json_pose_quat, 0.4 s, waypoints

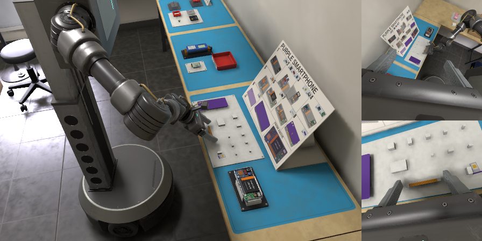R 499 -251 24, 64 13 -75, 20 -98 0, 93. L 395 69 602, 38 -65 -66, -89 -46 -6, 110. Base. Camera 459 -1164 958, -6 72 -69, 100 1 -7
{"right": {"position": [0.499, -0.251, 0.024], "rotation": [0.036, -0.932, -0.091, -0.348], "gripper": 0.093}, "left": {"position": [0.395, 0.069, 0.602], "rotation": [0.190, 0.771, -0.486, 0.365], "gripper": 0.110}, "base": [0.000, 0.000, 0.000]}

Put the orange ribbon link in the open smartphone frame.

{"right": {"gripper": 0.081}}
